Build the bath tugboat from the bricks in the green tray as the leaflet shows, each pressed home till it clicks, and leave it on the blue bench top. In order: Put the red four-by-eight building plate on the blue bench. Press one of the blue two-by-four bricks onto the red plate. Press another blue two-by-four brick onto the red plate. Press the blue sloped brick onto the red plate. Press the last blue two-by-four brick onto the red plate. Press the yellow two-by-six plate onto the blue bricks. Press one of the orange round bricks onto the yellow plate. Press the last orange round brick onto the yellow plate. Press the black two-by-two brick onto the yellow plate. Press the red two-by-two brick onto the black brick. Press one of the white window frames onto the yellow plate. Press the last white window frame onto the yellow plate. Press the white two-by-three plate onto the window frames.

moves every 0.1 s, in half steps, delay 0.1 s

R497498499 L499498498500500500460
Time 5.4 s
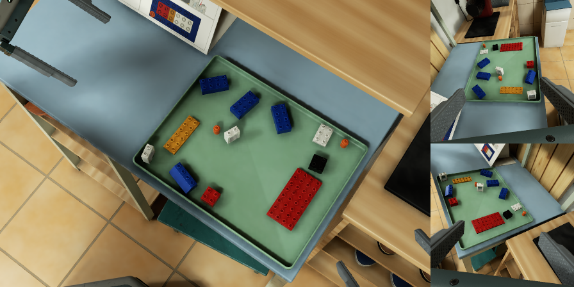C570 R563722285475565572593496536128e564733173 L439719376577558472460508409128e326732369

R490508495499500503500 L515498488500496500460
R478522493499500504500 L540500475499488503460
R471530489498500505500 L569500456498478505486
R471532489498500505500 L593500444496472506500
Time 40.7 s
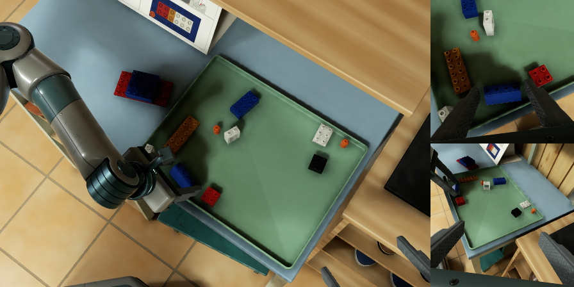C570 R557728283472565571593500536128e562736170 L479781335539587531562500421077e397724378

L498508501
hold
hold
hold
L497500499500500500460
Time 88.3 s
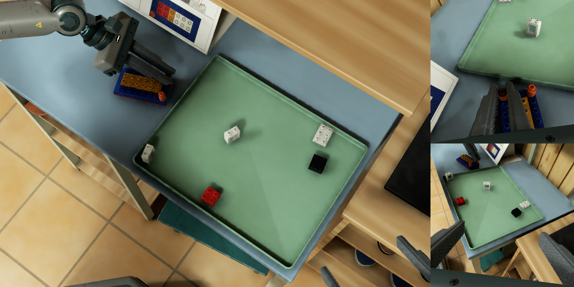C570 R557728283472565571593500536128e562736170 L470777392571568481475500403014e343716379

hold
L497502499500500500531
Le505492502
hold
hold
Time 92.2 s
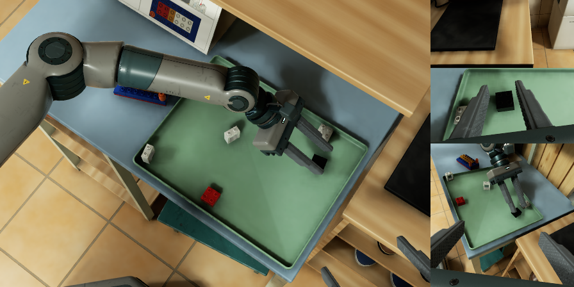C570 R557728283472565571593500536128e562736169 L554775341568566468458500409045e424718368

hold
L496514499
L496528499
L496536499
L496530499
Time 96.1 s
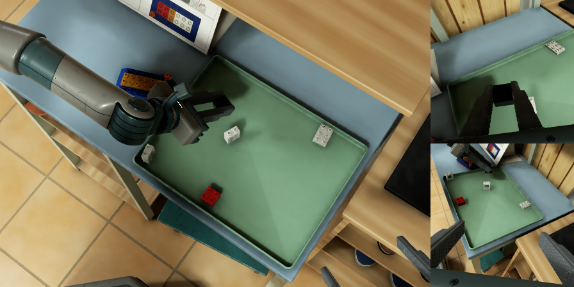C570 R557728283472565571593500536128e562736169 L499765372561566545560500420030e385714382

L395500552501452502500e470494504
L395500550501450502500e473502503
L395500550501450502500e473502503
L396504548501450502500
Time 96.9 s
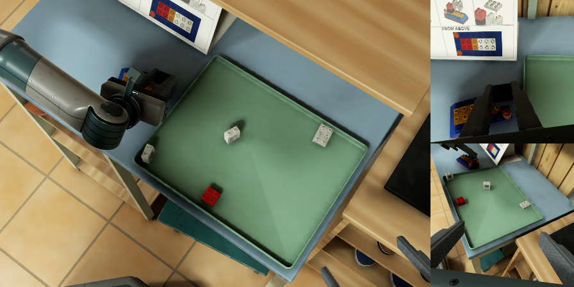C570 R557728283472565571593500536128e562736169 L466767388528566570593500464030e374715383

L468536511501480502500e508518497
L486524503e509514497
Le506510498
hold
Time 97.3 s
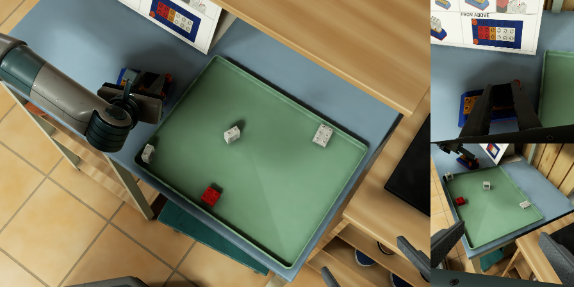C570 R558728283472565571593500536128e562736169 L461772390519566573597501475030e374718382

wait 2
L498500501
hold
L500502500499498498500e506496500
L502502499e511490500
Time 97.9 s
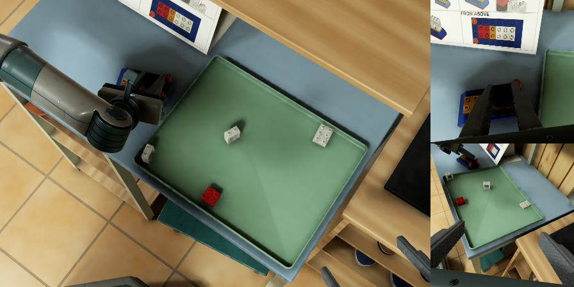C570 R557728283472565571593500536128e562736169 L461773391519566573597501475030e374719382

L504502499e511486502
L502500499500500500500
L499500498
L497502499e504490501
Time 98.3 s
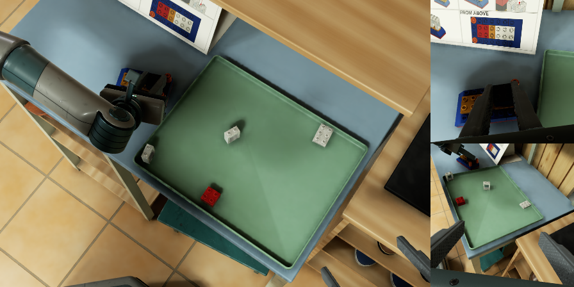C570 R557728283472565571593500536128e562736169 L462773391518566573597500475030e375717382

L496506499e503490501
L496506501
hold
L497502499
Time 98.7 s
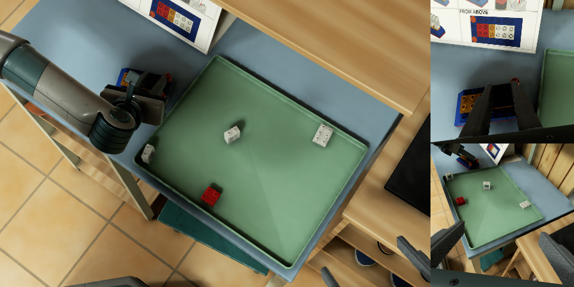C570 R557728283472565571593500536128e562736169 L461774391518566573597500475030e376716382

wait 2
L497506499
L497510499
L497514499
L497518499
L498520501496500501500
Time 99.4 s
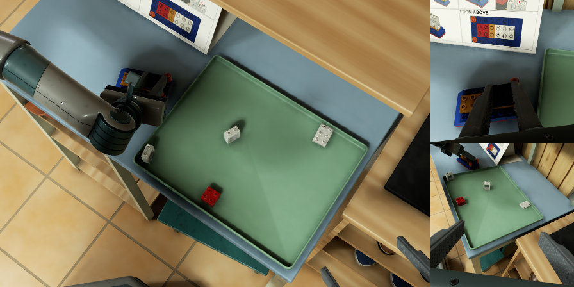C570 R557728283472565571593500536128e562736170 L461774390518565574597500476030e376716382

L497518499
hold
hold
L497512499
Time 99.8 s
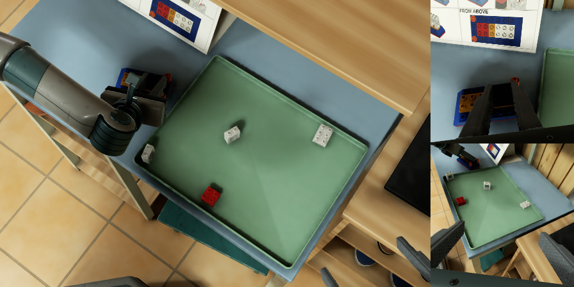C570 R557728283472565571593500536128e562736170 L461775390518565574597500476030e376717382

L497506499
L497502499
L497498499498500501500
hold
hold
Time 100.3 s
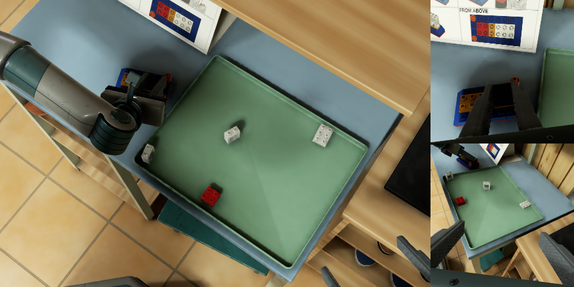C570 R557728283472565571593500536128e562736170 L461775391518566573597500476030e376717382

hold
L497498499500500500515
hold
hold
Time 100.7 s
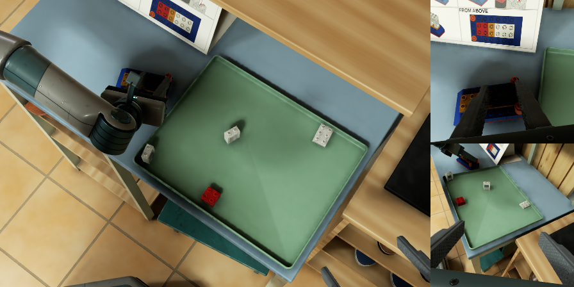C570 R557728283472565571593500536128e562736169 L462775390518566573597500476045e376717382

hold
L498484501
L497456499
L506436481497504499500e508454506
L524434447494510500500e536432504
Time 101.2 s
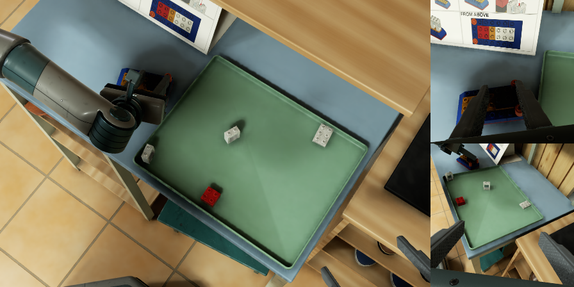C570 R557728283472565571593500536128e562736169 L462771390518566573597500476045e376715382

L541452413492514503500e570422499
L553474392491516503500e595432492
L556494383491516503500e607442483
L555508379489516504500e612458475
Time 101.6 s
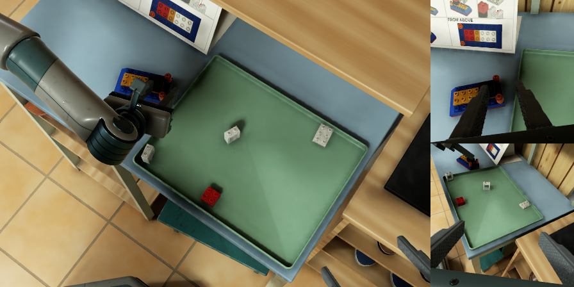C570 R557728283472565571593500536128e562735169 L469763376523569569595500468045e385704383

L556508378489516504500e613458471
L556510378489516504500e613462464
L556512378491518503500e611478459
L557510378491518505500e607490456
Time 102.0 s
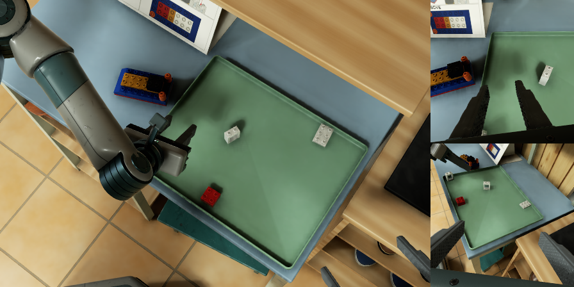C570 R557728283472565571593500536128e562736169 L479765356528573562591500459045e405697378

L555512379491516505500e604502452
L552514384489516506500e603484442
L545522395491514503500e591486444
L539530412492514503500e572498453
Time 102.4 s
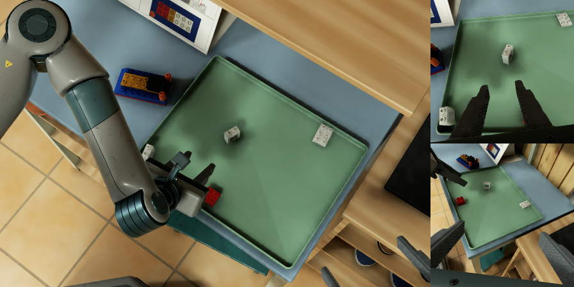C570 R557728283472565571593500536128e562736169 L489768336531577555587501450045e423695370

L528536435494512502500
L516538460494508502500
L506532481
hold
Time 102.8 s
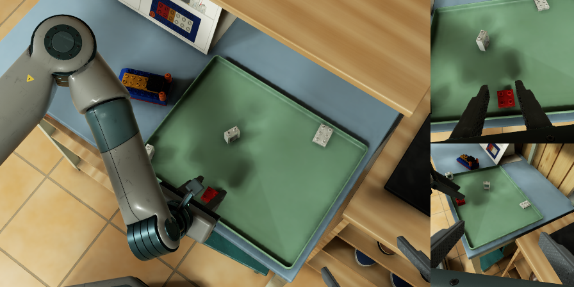C570 R557728283472565571593500536128e562736170 L494774325533579551584500445045e433696363

hold
hold
hold
L498514501500502500500
L498530501
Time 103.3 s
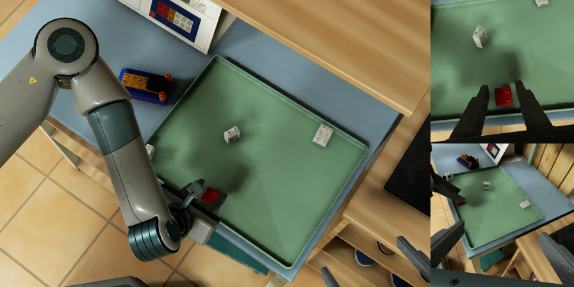C570 R557728283472565571593500536128e562736170 L494776325533580550584500445045e434698363

L498536501
L497532499
L497520499
hold
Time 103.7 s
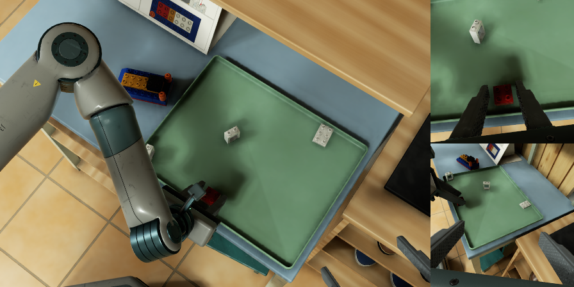C570 R557728283472565571593500536128e562736170 L494781325533580550583500444045e434702363

hold
hold
hold
L497498499500500500460
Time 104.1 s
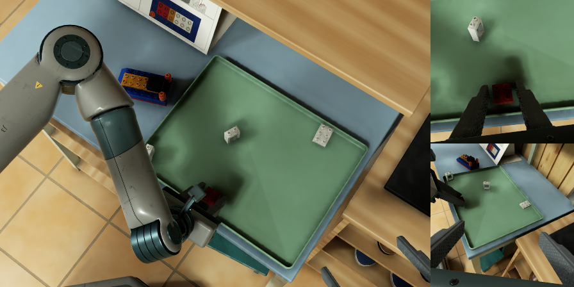C570 R557728283472565571593500536128e562736170 L494782325534580550583500444045e434703363

L497498499500500500460
L497498499500500500469
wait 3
L496486501500502500500
L497464503500506500500e487468511
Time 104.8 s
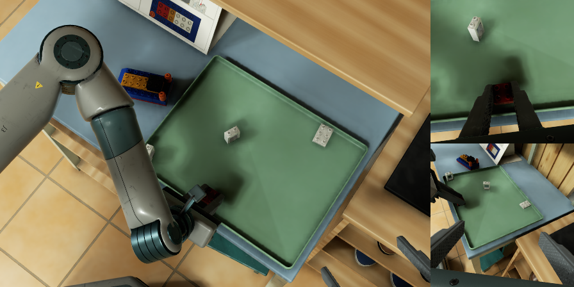C570 R557728283472565571593500536128e562736170 L494782325533580550583500444030e434703363

L490446519500516500500e461450527
L481440541500528500500e422436549
L470448564500538500500e380440568
L462458579499544498500e350446572
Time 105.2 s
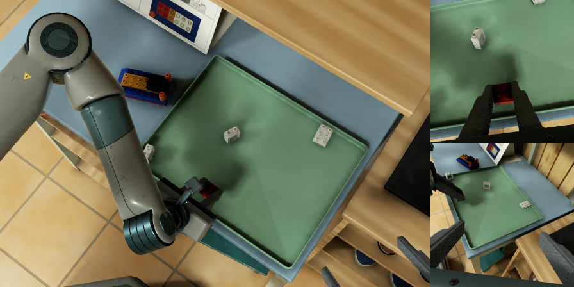C570 R558728283472565571593500536128e562736170 L493775327537580547578500438030e429696366

L458468585499546498500e333458568
L457474587499546498500e326466555
L456478586500546500500e326472543
L456480586500546500500e325474532
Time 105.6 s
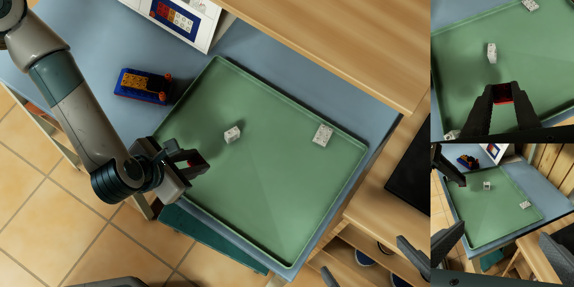C570 R557728283472565571593500536128e562736169 L487770341548580536560500420030e402688378

L454482586500546500500e336472516
L455482588500546500500e345468506
L455482588499546498500e362464494
L454480586499546498500
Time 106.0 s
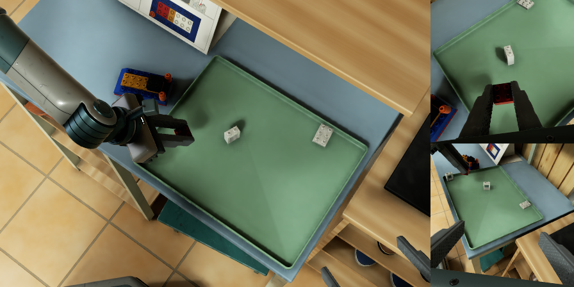C570 R557728283472565571593500536128e562736169 L479767356556580522536500407030e373683382

L457482581499542498500
L462482573499538498500
L466484567500534500500
L468486565502532499500e457498492
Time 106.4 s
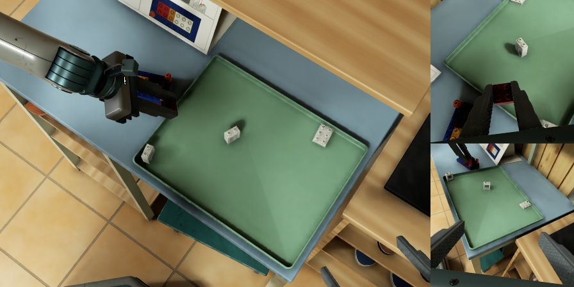C570 R557728283472565571593500536128e562736169 L472764370560580506511499401030e355676379

L467490563502532499500e449538499
L464496561502532499500e448566504
L465506557500534500500e460576506
L469518551499532498500e477568506
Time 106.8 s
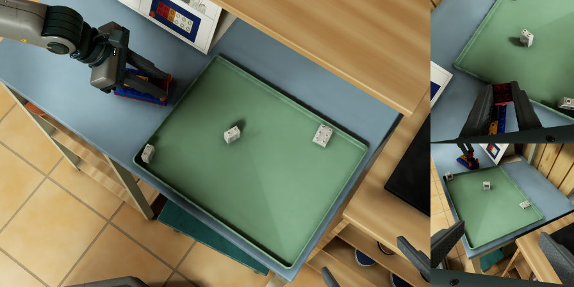C570 R557728283472565571593500536128e562736169 L467763381560580496493500400030e347679378

L478526533499526498500
L487530517501516497500
L495520504502508499500
hold
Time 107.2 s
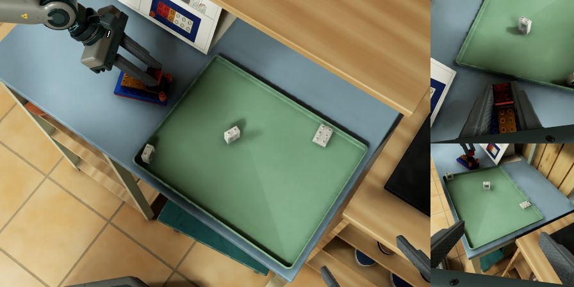C570 R557728283472565571593500536128e562736169 L463767388559579486477499403030e343688379

hold
hold
L497500499
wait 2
L499500498
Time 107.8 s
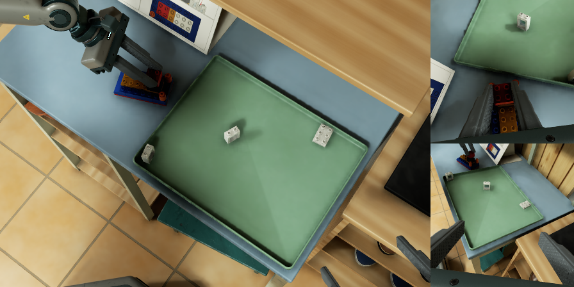C570 R557728283472565571593500536128e562736169 L463768388559580486476500403030e344689379

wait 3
L499500498
L499502496
L497504497
L497504497
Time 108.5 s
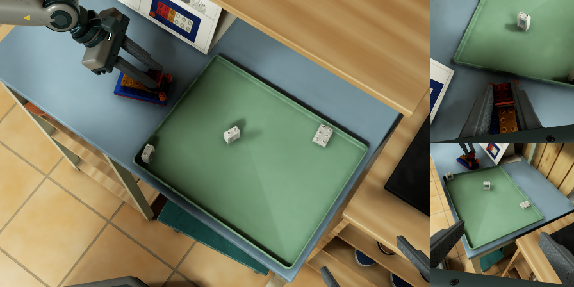C570 R557728283472565571593500536128e562736169 L463769388559580486476500403030e344689380

L497504499
L497506499
hold
hold
